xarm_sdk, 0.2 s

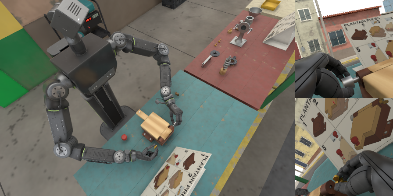R 558 -81 70, 12 99 -2, 96 -12 -26, 7, tips 13 28 105, 20 47 106, 6 49 105, -9 36 47, -18 35 42. L 568 107 73, 43 -56 -71, -84 5 -55, 18, tips 13 -23 104, 20 -54 105, 5 -54 105, -8 -33 49, -18 -33 44. Base. Camera 721 -224 923, -40 37 -84, 77 63 -9
right.set_servo_cartesian([558.2, -80.8, 70.3, -93.4, -75.0, -3.9])
right.set_gripper_position(78)
right.move_thumb(12.6, 28.0, 105.2)
right.move_index(19.9, 47.2, 105.9)
right.move_middle(5.8, 48.7, 105.2)
right.move_ring(-8.7, 36.0, 47.2)
right.move_little(-18.4, 35.0, 42.4)
left.set_servo_cartesian([568.0, 107.4, 72.8, -142.5, -26.4, -112.3])
left.set_gripper_position(191)
left.move_thumb(12.8, -23.0, 104.0)
left.move_index(20.0, -53.7, 105.1)
left.move_middle(5.2, -53.6, 105.0)
left.move_ring(-8.2, -33.3, 49.2)
left.move_little(-17.8, -32.9, 44.3)
base.move(0.0, 0.0, 0.0)

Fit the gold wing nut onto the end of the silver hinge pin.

right.set_servo_cartesian([558.2, -80.6, 70.3, -93.5, -75.0, -3.8])
right.set_gripper_position(0)
right.move_thumb(14.7, 38.2, 102.5)
right.move_index(18.4, 42.0, 104.1)
right.move_middle(4.9, 43.1, 103.2)
right.move_ring(-9.0, 35.3, 47.1)
right.move_little(-18.1, 35.0, 42.3)
left.set_servo_cartesian([567.1, 96.3, 72.1, -142.5, -26.3, -112.3])
left.set_gripper_position(38)
left.move_thumb(14.8, -43.5, 97.1)
left.move_index(18.9, -43.8, 102.1)
left.move_middle(4.7, -43.6, 101.0)
left.move_ring(-8.3, -33.4, 48.8)
left.move_little(-17.4, -32.9, 43.8)
base.move(-0.1, -0.1, 0.0)
